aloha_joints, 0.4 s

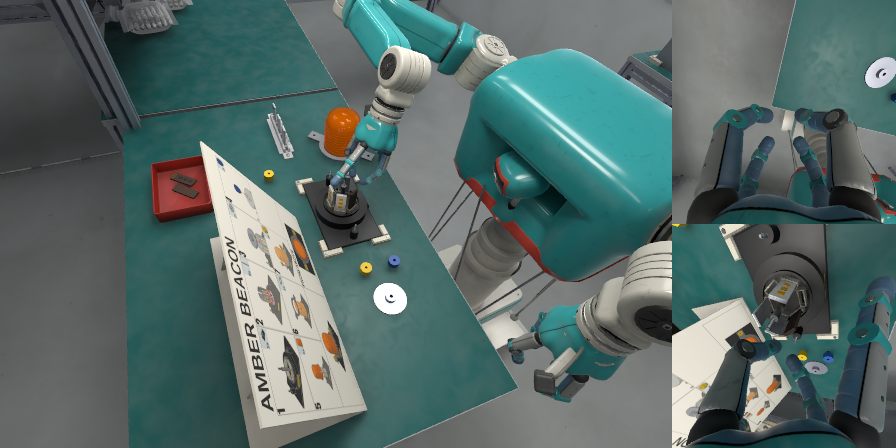R joints 103 65 -72 126 -92 78 152, 444 -144 884, 36 15 -92, -41 91 -1, 12, tips 0 -13 123, 95 0 110, 0 12 123, -94 0 111. L joints 94 80 -56 117 -68 103 27, 400 289 931, -1 1 -100, 81 -58 -1, 36, tips 0 25 123, 25 0 123, 0 -25 123, -25 0 123. Torso joints 255. Camera 733 271 1398, -30 -51 -81, -90 42 7
[1.646, 1.391, -0.985, 2.036, -1.180, 1.805, 0.471, 0.29, 0.000, 0.025, 0.123, 0.025, 0.000, 0.123, 0.000, -0.025, 0.123, -0.025, 0.000, 0.123, 1.796, 1.134, -1.253, 2.200, -1.604, 1.356, 2.645, 0.09, 0.000, -0.013, 0.123, 0.095, 0.000, 0.110, 0.000, 0.012, 0.123, -0.094, 0.000, 0.111, 0.255]

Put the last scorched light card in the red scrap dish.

[1.645, 1.392, -0.985, 2.037, -1.180, 1.805, 0.471, 0.28, 0.000, 0.025, 0.123, 0.025, 0.000, 0.123, 0.000, -0.025, 0.123, -0.025, 0.000, 0.123, 1.752, 1.125, -1.276, 2.224, -1.668, 1.331, 2.670, 0.09, 0.000, -0.013, 0.124, 0.096, 0.000, 0.109, 0.000, 0.012, 0.123, -0.097, 0.000, 0.107, 0.255]
